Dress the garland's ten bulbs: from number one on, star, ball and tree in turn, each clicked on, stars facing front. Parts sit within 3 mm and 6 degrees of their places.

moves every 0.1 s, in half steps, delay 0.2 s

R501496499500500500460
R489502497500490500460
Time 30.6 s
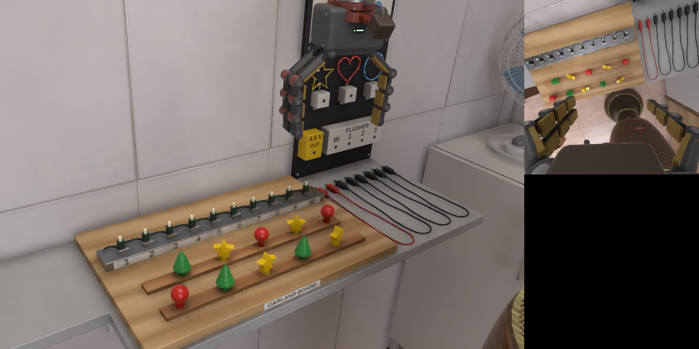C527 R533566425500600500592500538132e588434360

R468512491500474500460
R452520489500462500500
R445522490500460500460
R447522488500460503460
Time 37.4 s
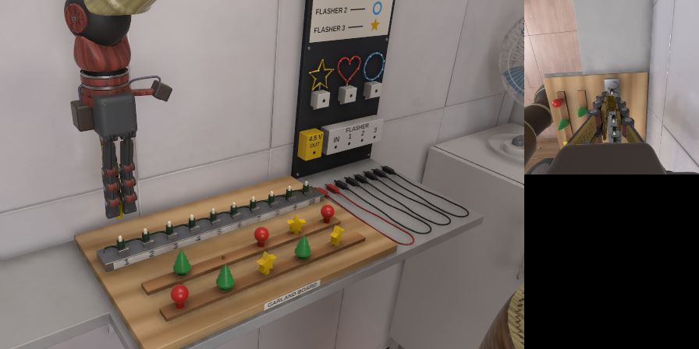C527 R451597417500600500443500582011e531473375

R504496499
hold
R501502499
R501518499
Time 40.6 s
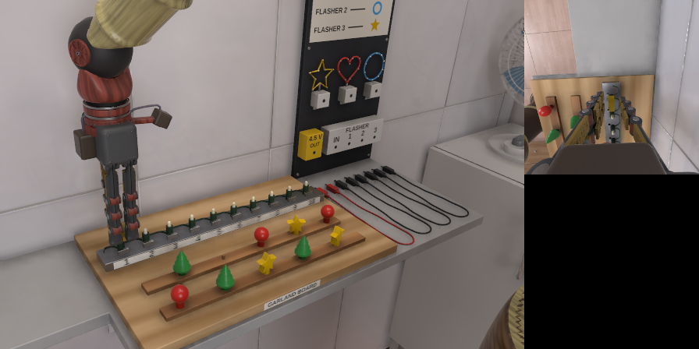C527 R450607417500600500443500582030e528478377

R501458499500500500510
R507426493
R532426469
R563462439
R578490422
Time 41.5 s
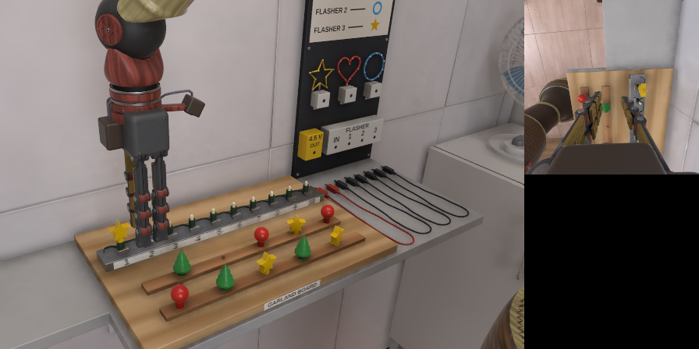C527 R466597401499600501443499582040e540462367

R554512446
R533514468
R513516488
hold
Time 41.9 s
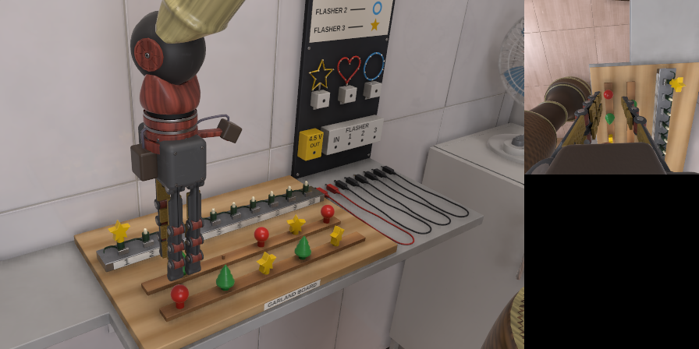C527 R478600389499600500443499582040e546456361

R501502501
hold
hold
hold
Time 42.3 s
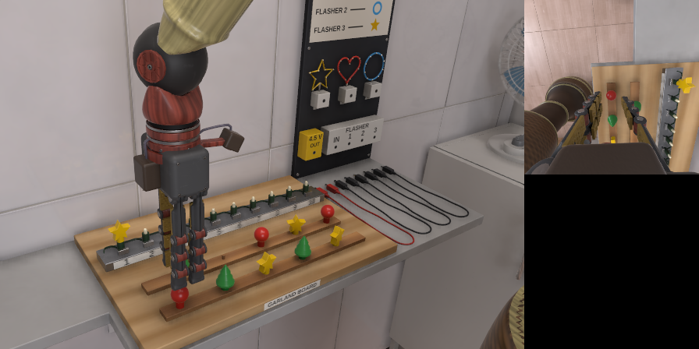C527 R479603388500600500443500582040e545457361

hold
R501530499
R501560499
R503566497
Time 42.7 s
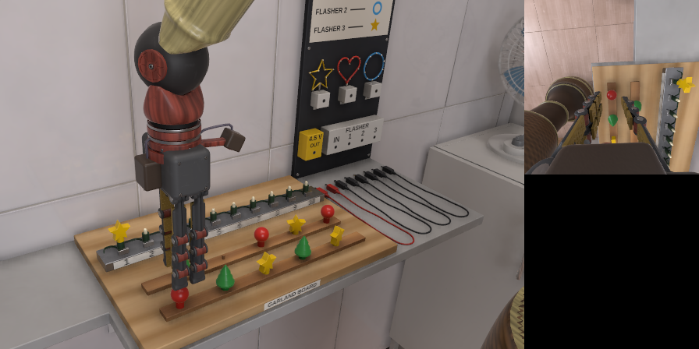C527 R479603388500600500443500582040e545457361

R501540499
R504516499
hold
hold
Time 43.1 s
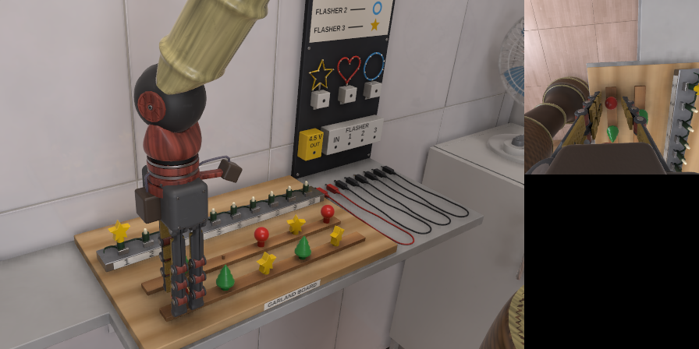C527 R478614388500600500443500582040e540463363

R501496499501500501474
hold
hold
hold
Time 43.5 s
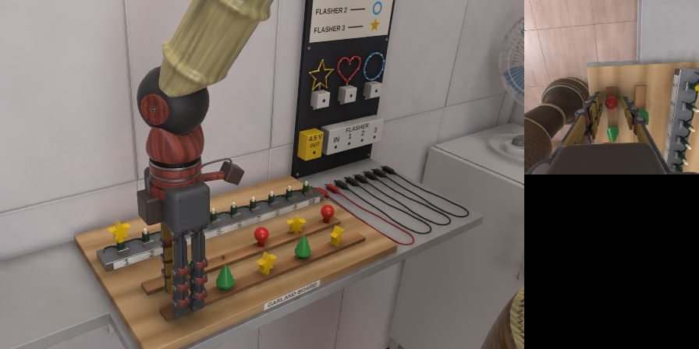C527 R479615388499600500443499582040e540463363

hold
hold
hold
hold
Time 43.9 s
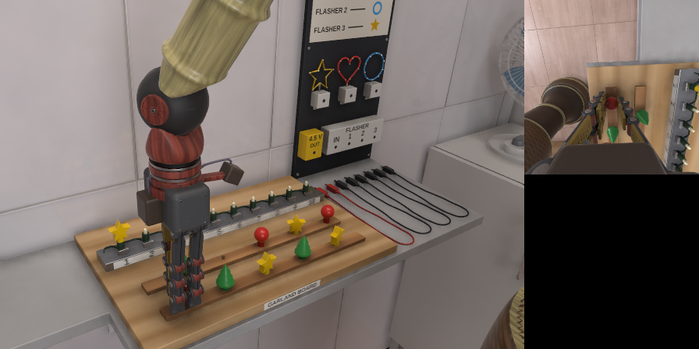C527 R479615388499600500443499582023e540463363

hold
hold
R504496499500500500490
hold
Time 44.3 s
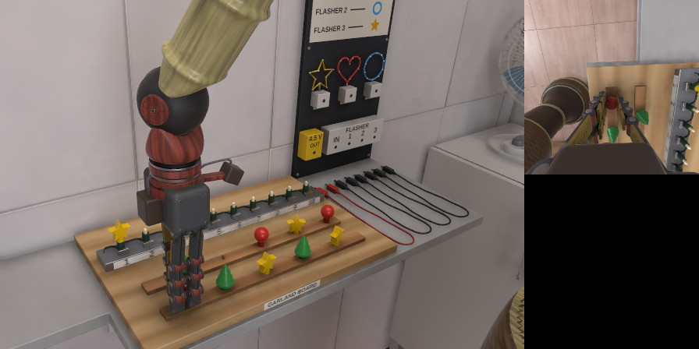C527 R479615388499600500443499582022e540463363

hold
R501496499
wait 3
R503474500
R500450506
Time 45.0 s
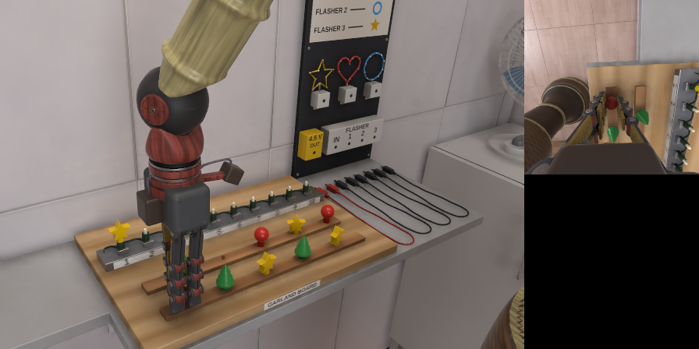C527 R479615388499600500443499582022e540463363

R484430530
R468430560
R453440585
R446456596
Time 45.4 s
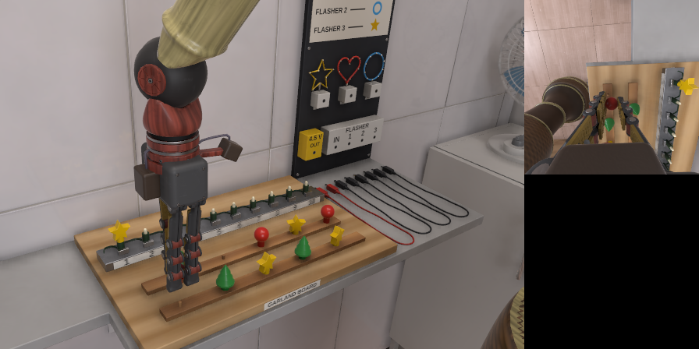C527 R477605392499600501443499582022e543459363

R445468597
R446474596
R454484584
R465492566
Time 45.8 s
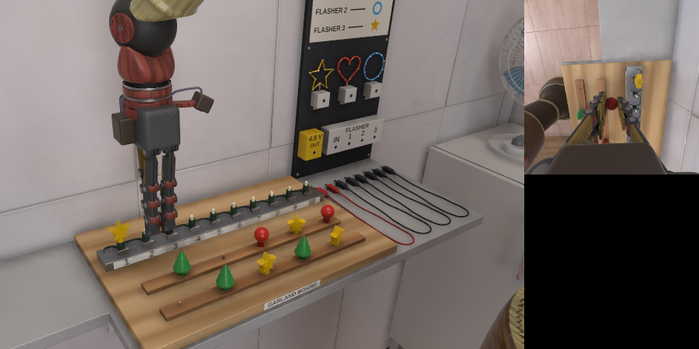C527 R466597412500600500443500582022e541463371

R481504539
R494510514
hold
R503498497
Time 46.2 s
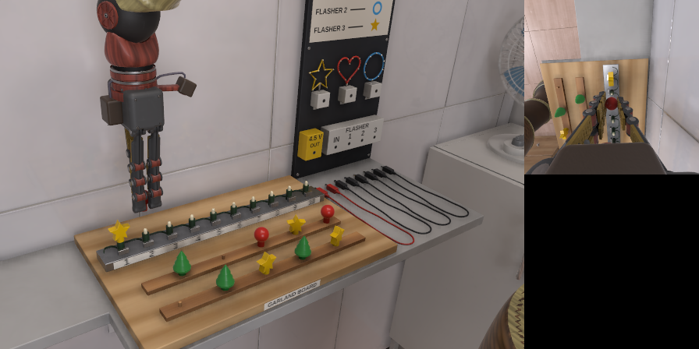C527 R459597424500600500443500582022e536470378

hold
hold
R503520500
R504538499
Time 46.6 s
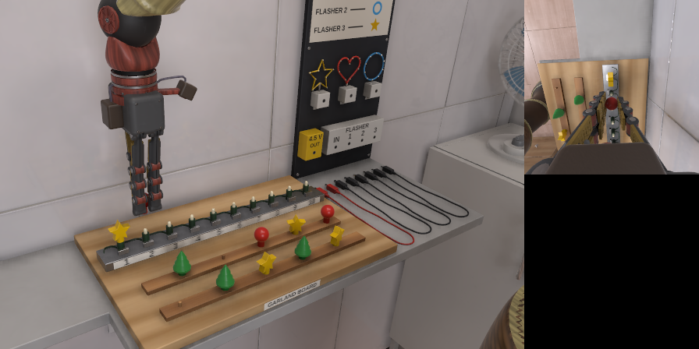C527 R459597423499600501443499582022e536470378

R506542498
R501524499
R503512497
R504508499
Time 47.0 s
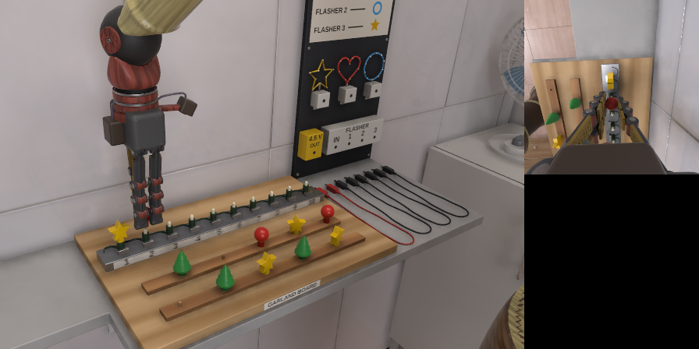C527 R459605424500600500443500582022e534474379

R504504499
hold
hold
hold
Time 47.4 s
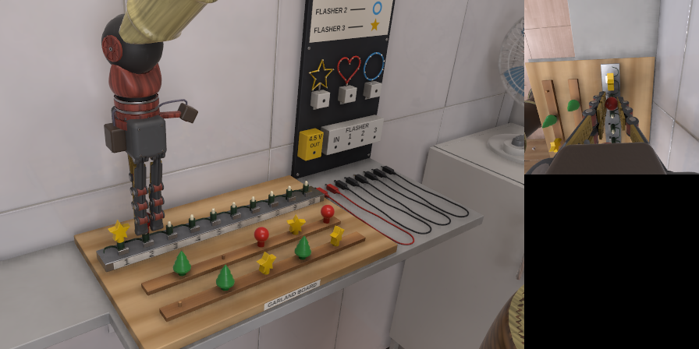C527 R459607423499600501443499582022e533475380

R501512499
R501526499
R503526497
R503522497
R503508497
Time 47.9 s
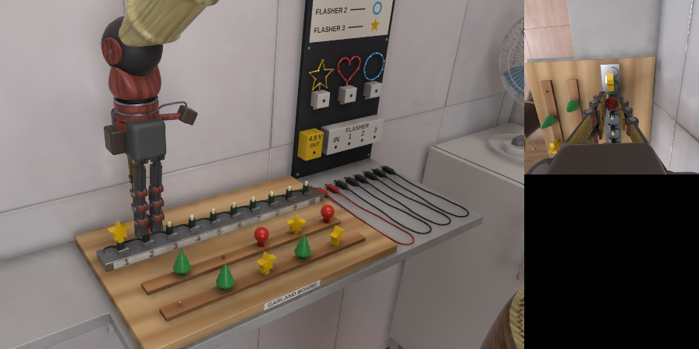C527 R459608423499600501443499582022e533476380

R504494499
R504490499
hold
hold
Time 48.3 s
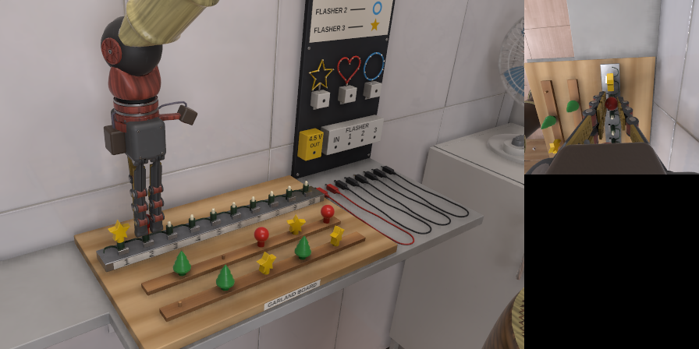C527 R459608423500600500443499582022e532476380

R503490497500498500518
hold
hold
hold
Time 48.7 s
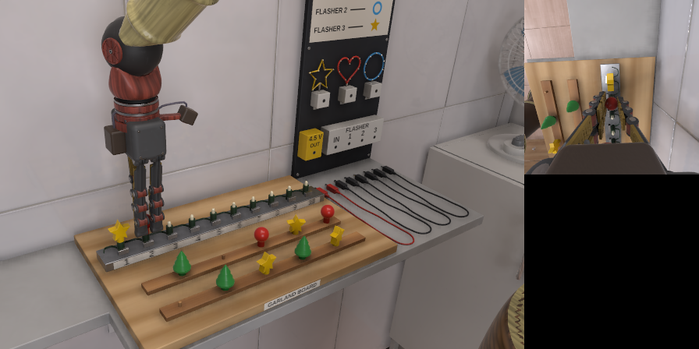C527 R459608423499600501443499582022e533475380

hold
hold
R503500500
hold
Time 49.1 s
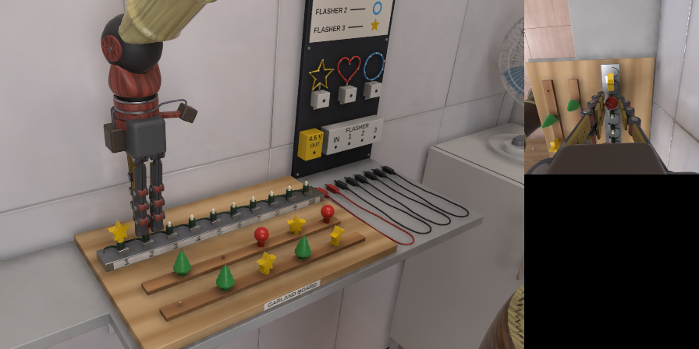C527 R459606423499600501442499582031e533475379

hold
hold
hold
R503460497
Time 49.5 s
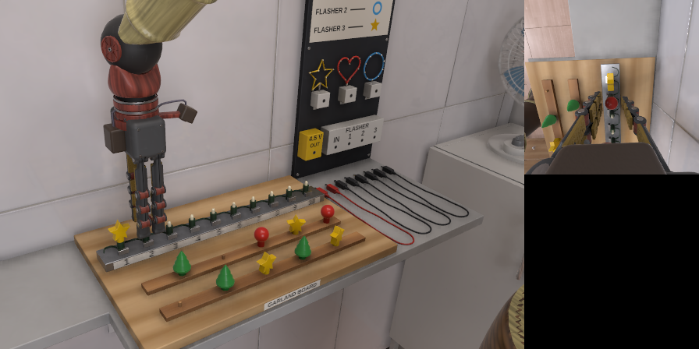C527 R459607424500600500442499582040e533475380

R506428495499500501503
R527428476
R555466451
R569498436
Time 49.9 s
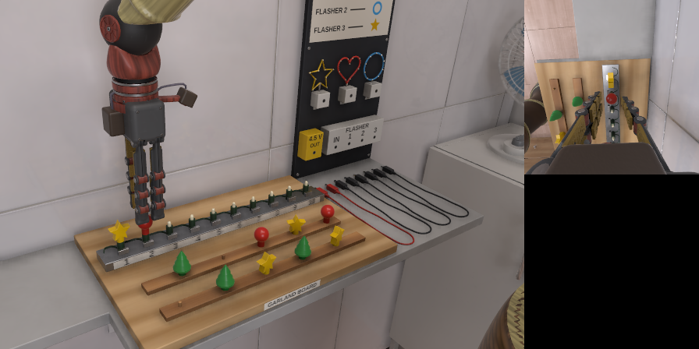C527 R460598423499600500442499582040e535471378

R566510439
R560518447
R546520459
R527518476
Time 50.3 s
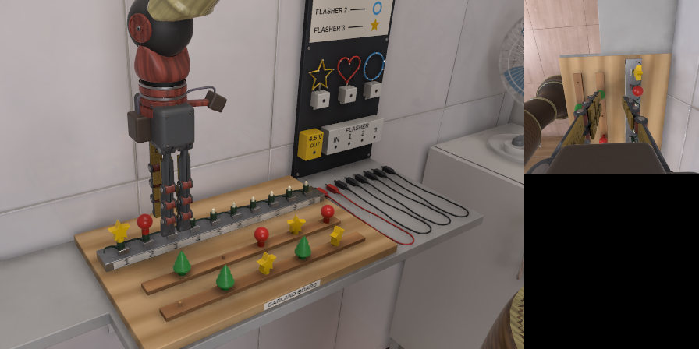C527 R472598411499600500442499582043e543462372

R512516489
hold
hold
Re484502506
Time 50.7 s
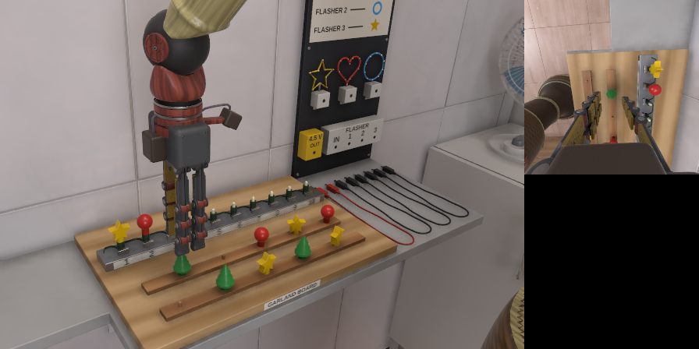C527 R477603407499600500442500582043e545460370

hold
hold
hold
R503538500
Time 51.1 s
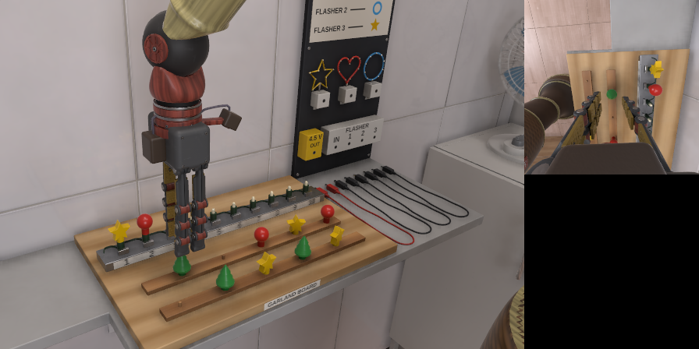C527 R477602407499600500442500582043e544460370

R503572500501502499500
R504576499
R500542500
R503516497
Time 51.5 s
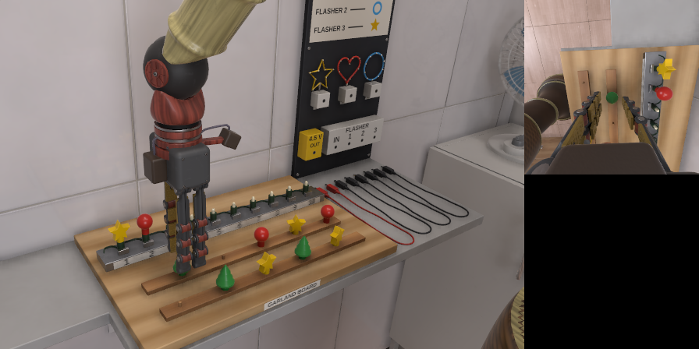C527 R477612407500600500443500582043e541465372

hold
hold
R503496500500500500473
hold
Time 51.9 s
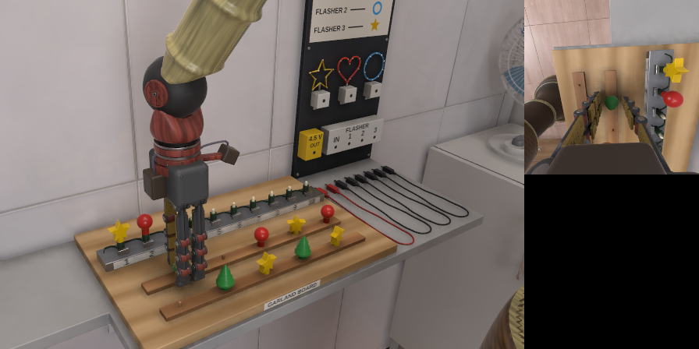C527 R477616407500600500443500582043e538468373

hold
hold
hold
hold
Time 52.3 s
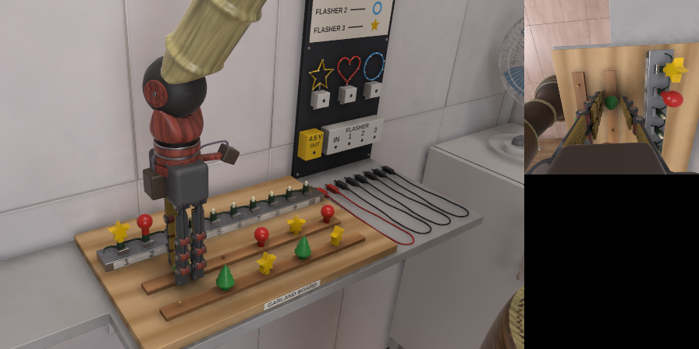C527 R477616407500600500443500582034e538468373

hold
hold
hold
R501496499500500503490
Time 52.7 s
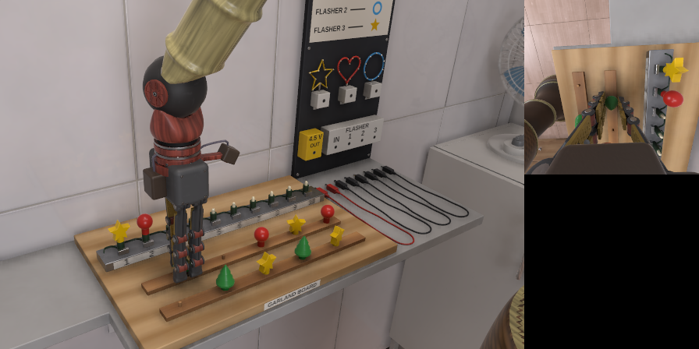C527 R477616407500600500443500582024e538468373

hold
R503496497500500500500
hold
hold
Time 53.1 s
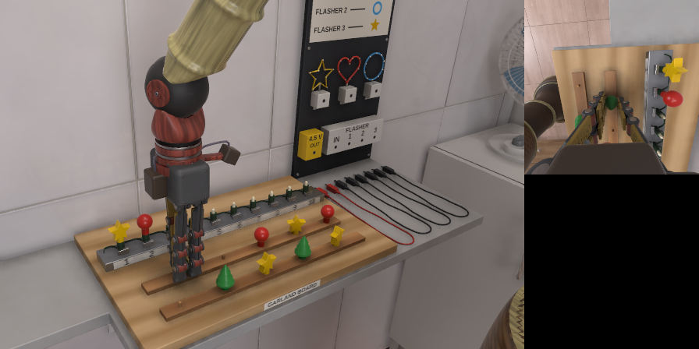C527 R477616407499600500443499582023e538468373

R503496500
hold
hold
hold
R501472499
